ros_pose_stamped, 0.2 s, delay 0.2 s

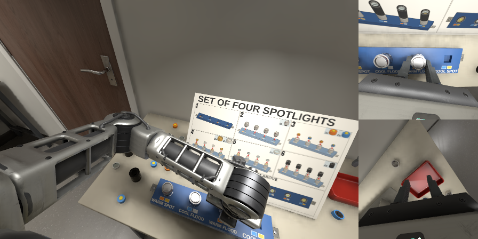R 500 -481 93, 1 0 -100, -53 -85 -1, 44. L 283 -68 54, 19 -6 -98, -26 -96 0, 35. Base. Camera 120 22 506, 71 20 -67, 27 -96 0
right_pose: {position: {x: 0.4999, y: -0.4805, z: 0.0933}, orientation: {x: -0.960, y: 0.278, z: -0.002, w: 0.002}}
right_gripper: {position: 0.0439}
left_pose: {position: {x: 0.2835, y: -0.0684, z: 0.0537}, orientation: {x: 0.986, y: -0.132, z: 0.101, w: 0.015}}
left_gripper: {position: 0.0346}
base: {forward: 0.0000, left: 0.0000, turn_left: 0.000}

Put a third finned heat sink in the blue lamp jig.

right_pose: {position: {x: 0.4999, y: -0.4805, z: 0.0934}, orientation: {x: -0.960, y: 0.278, z: -0.002, w: 0.002}}
left_pose: {position: {x: 0.2836, y: -0.0686, z: 0.0486}, orientation: {x: 0.988, y: -0.114, z: 0.102, w: 0.015}}
left_gripper: {position: 0.0267}
base: {forward: 0.0001, left: -0.0001, turn_left: 0.000}
